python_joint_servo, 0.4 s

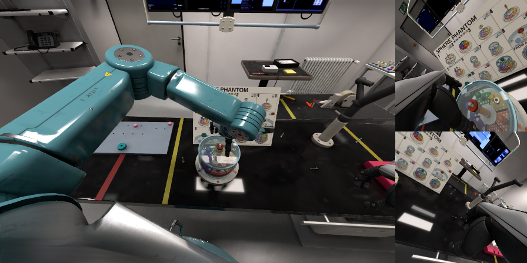R joints 68 84 -66 135 58 -69 56, 393 -325 201, 0 1 -100, 100 0 0, 40, tips 15 19 125, 21 74 125, 4 75 125. L joints 101 14 -106 108 67 -102 134, 442 81 176, 1 2 -100, -75 -66 -2, 96, tips 15 13 123, 23 -103 125, 7 -106 125. Torso joints 453. Base. Head 23 45. Camera 103 32 562, 65 27 -71, 39 -92 0
right.servo_j([1.185, 1.472, -1.156, 2.364, 1.015, -1.197, 0.983])
right.gripper.move(0.040)
right.move_thumb(0.015, 0.019, 0.125)
right.move_index(0.021, 0.074, 0.125)
right.move_middle(0.004, 0.075, 0.125)
left.servo_j([1.763, 0.251, -1.845, 1.884, 1.169, -1.776, 2.338])
left.gripper.move(0.096)
left.move_thumb(0.015, 0.013, 0.123)
left.move_index(0.023, -0.103, 0.125)
left.move_middle(0.007, -0.106, 0.125)
torso.move(0.453)
base.move(0.000, 0.000, 0.000)
head.move(0.400, 0.788)

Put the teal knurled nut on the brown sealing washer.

right.servo_j([1.185, 1.471, -1.155, 2.364, 1.015, -1.198, 0.984])
left.servo_j([1.760, 0.322, -1.865, 1.951, 1.159, -1.781, 2.376])
left.gripper.move(0.083)
left.move_thumb(0.015, -0.002, 0.124)
left.move_index(0.024, -0.095, 0.125)
left.move_middle(0.007, -0.097, 0.125)
head.move(0.402, 0.788)
